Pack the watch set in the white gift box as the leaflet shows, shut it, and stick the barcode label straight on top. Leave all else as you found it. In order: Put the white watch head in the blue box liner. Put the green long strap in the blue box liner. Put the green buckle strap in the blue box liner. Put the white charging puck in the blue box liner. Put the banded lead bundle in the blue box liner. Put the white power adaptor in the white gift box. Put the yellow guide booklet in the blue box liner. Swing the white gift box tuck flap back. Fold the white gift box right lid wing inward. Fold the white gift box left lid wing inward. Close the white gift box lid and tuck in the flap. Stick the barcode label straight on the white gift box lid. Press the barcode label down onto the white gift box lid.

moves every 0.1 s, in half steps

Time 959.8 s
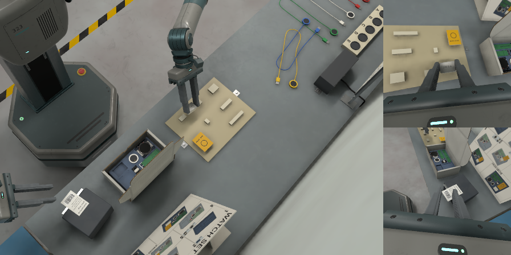C568 R419808316570567525533500406029e318823325 L527835403521579442431470434043e526799524

L452430456506498495500e514462409
L420456425509498493500
L402472407509498491500
L394478402509498489500
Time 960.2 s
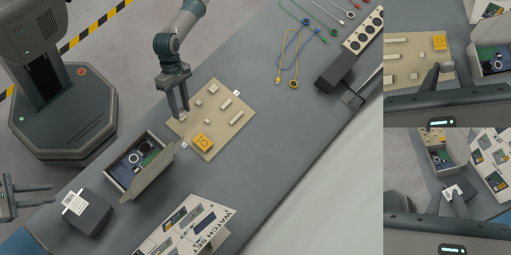C568 R419808316570567524533500406029e318823325 L515826392525581447430476432043e528794507

L392480404509496489500
L392480404509496489500e469474323
L394482402509496489500
L394480402509498489500
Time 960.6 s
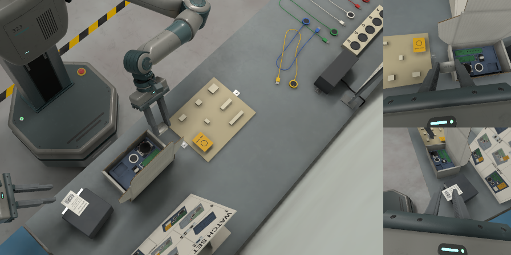C568 R419808316570567524533500406029e318823325 L500823377530582451431484430043e524791479

L394482402511498489500
L394480404509498489500
Re504502498 L394480404509498489500e417446350
Re504500498 L394482406509498491500e412432362
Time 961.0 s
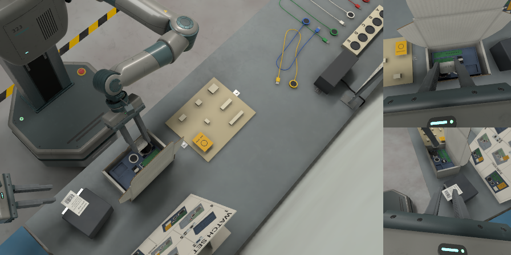C568 R419808316570567524533500406029e318823325 L481821359536583457431493428043e513785452

L396486407509498491500e401434369
L409504418507498493500
L431534440505498494500
L459560464502500496500
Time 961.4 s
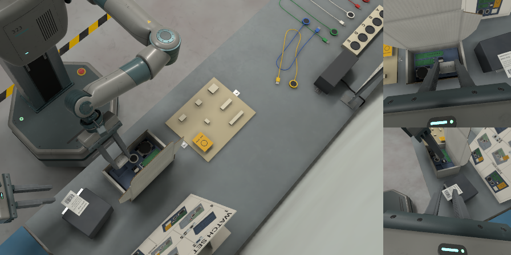C568 R418808316570567524533500406029e318823325 L468821347540583462432499427043e499777433

L481574486
L494570497
L498554502
L500536502
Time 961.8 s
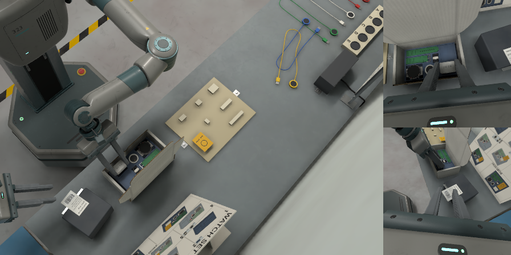C568 R419808316570567525533500406029e318823325 L466833344541583462432500427043e497784431

L500522502
hold
hold
hold
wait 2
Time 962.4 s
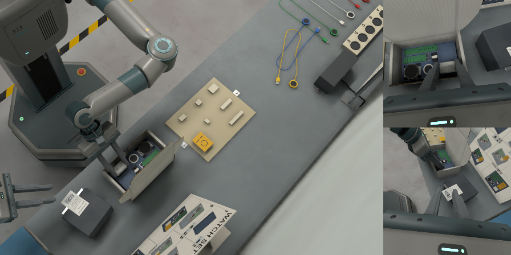C568 R419808316570567525533500406029e318824325 L466836344541583462432500427043e497786431

L500498504
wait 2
L500500504
L502504504
L502508504
L502510504
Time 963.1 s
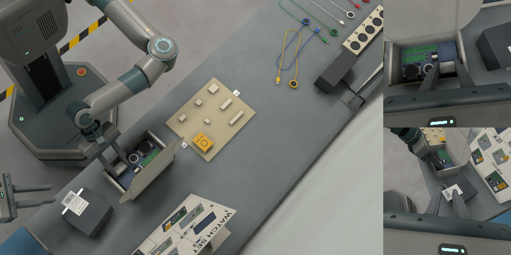C568 R419808316570567525533500406029e318824325 L466837345541583462432500427043e497786432

L500512504
L500512504
L500510502
L500508502
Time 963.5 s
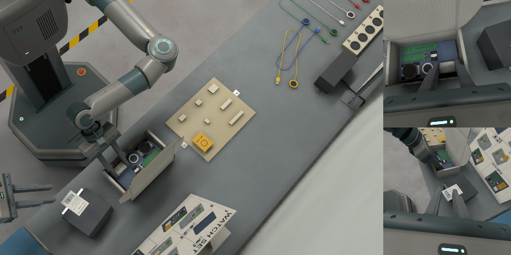C568 R419808316570567525533500406029e318824325 L466839345541583462432500427043e497788432

hold
hold
hold
L500500504500500500510
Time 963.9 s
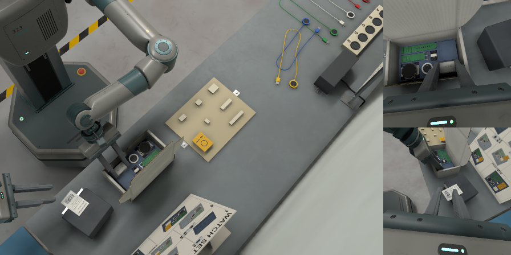C568 R419808316570567525533500406029e318824325 L466839345541583462432500427043e497788432

L500500504500500500504
L500492504
L500478504
L500454502
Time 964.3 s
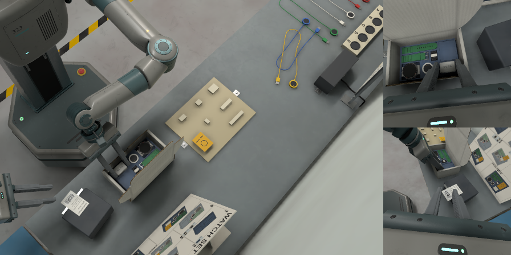C568 R419808316570567525533500406029e318824325 L466838345541583462432500427047e497788432

L500426504
L507410513
L523408536e524434524
L543424564498500498500e549426554
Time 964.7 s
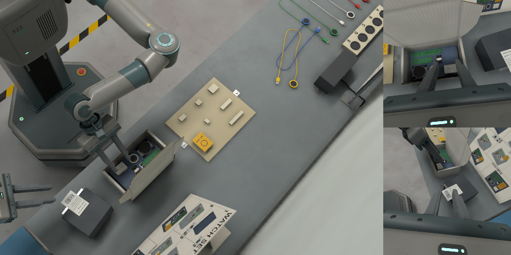C568 R418808316570567525533500406029e318823325 L468825347541583462432500427047e498780433

L562452592e567440580
L573480611496500498500
L578496619
L584500618498498498500
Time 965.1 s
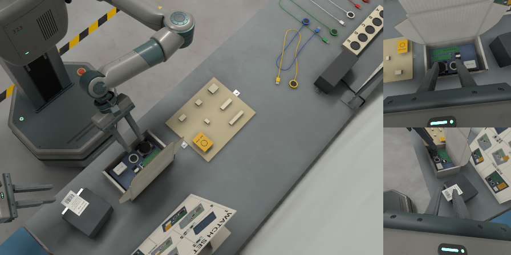C568 R419808316570567525533500406029e318824325 L478821362542581460431500427047e510773448

L591502612498498498500
L602502599498498496500
L615502580
L628500555e546506616
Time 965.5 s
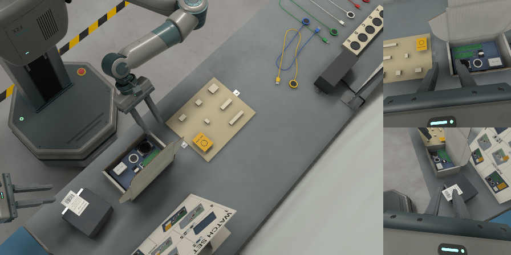C568 R419808316570567525533500406029e318824325 L496821379544580459432500427047e521775468

L636500528498500498500e534506599
L638500506e525516580
L640500486e517526558
L637504476498500498500
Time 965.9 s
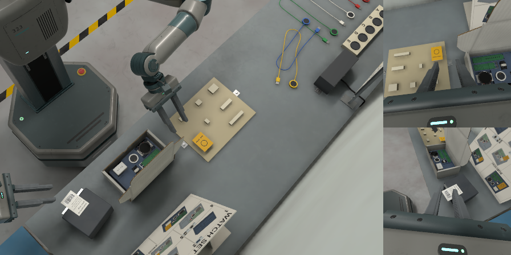C568 R419808316570567525533500406029e317823325 L518821380544580459432500427047e526777482

L631512469
L615526470
L586542475
L558550483
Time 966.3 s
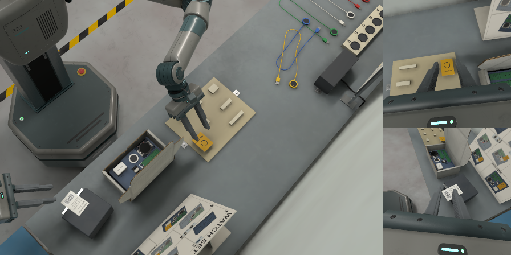C568 R419808316570567524533500406029e317823325 L536826375544580459432500427047e526781485

L531548491
L514536495
L504522498498500498500
L500512500
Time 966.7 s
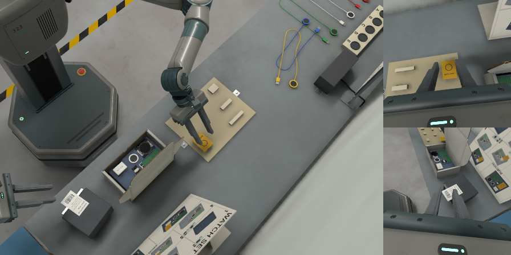C568 R419808316570567525533500406029e317823325 L539832374545579458432500427047e526785485

hold
L500500502
hold
hold
L504514498500500500515
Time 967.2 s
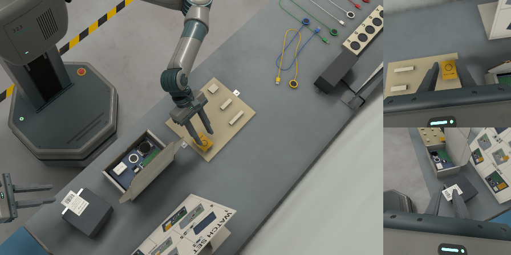C568 R419808316570567525533500406029e317823325 L539833374545579458432500427047e526786485

L506530495
L507540493
L507540493498500500500e497520492
L504534496
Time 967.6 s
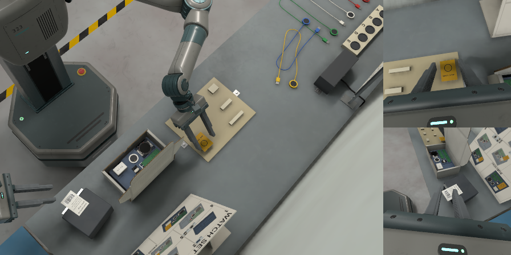C568 R419808316570567525533500406029e317823325 L540838373545579458432500427062e526789484

L502526500
L500518502
L500512502
hold
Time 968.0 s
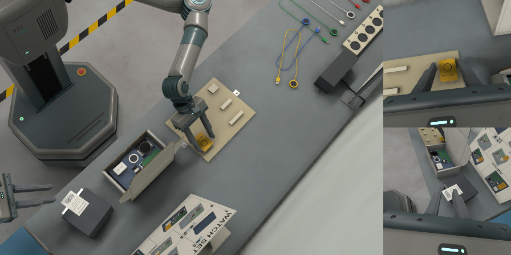C568 R419808316570567525533500406029e317823325 L540842372545579458432500427062e526790484

hold
hold
hold
R502494502506504499500 L500498502500500500482
R506492499516508499500 L500496502
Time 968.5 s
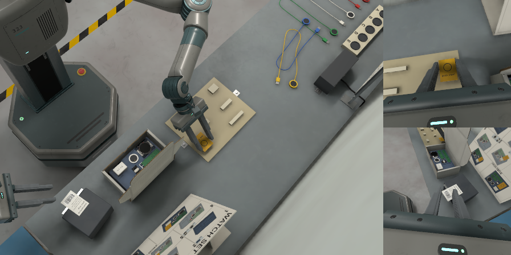C568 R419808316570566525532501405029e317823325 L540843372545579458432500427047e526791484

R512488497528514498500 L500484502
R517486493536518497500 L500468502
R521482494542520498500 L500446502
R521482492544522498500 L494430503
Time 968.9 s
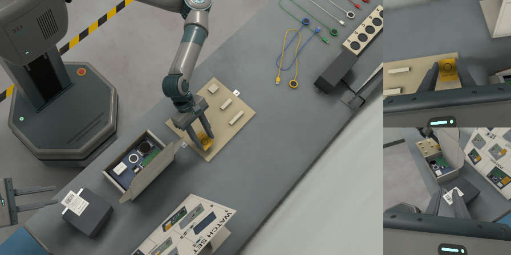C568 R422806315574560531523521405029e319824325 L540838372545579458432500427047e526789484

R521480492546522498500 L473424506
R521480490546522498500 L447430507
R521480490546522498500e522516504 L419448509e496470480
R521480490546522498500e524518504 L399468511e492478471
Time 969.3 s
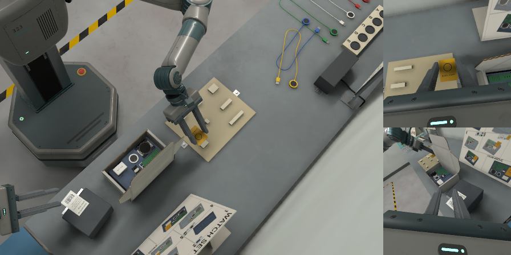C568 R425803313578551536512545411029e322826325 L532827373545578457432500427047e526783483

R521482492546522500500 L387480508
R523482490546520502500 L383486504
R525482492548518502500 L384486492
R525482492548516504500 L387486478
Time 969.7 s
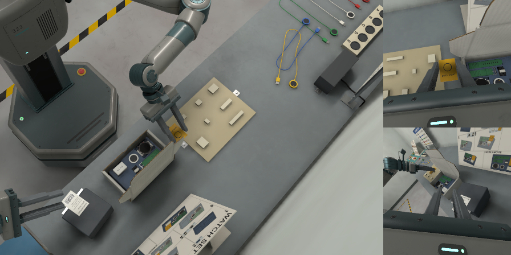C568 R428801311581543539503564424029e325828326 L515825373545578457432500427047e524781476

R525484492548514506500 L395484461
R525484492547512508500e518498498 L400482445e459484400
R527486494549510508500e534502497 L412482430
R527488494549510510500 L419482421
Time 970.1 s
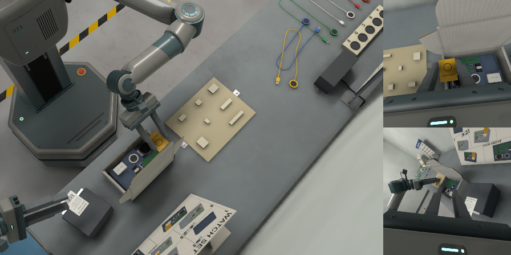C568 R433798310583534545494585447029e328828325 L497822363545578458432500427047e518779461

R529488494549508510500 L425482413
R529486494549506512500 L427482411500500502500
R528488496549502512500 L428480409
R528488496549500514500 L429482412
